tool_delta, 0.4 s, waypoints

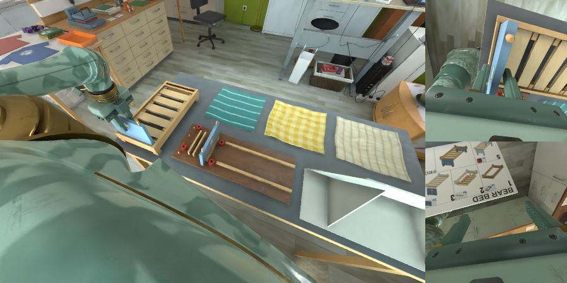R 605 160 20, 10 94 -32, 93 -20 -31, 110. L -301 406 346, -1 100 -1, 39 1 92, 30. Base. Head 37 56. Camera 545, 0 83 56, 100 0 0

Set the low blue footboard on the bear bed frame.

R500500500 L500500492500500500500 B500500500
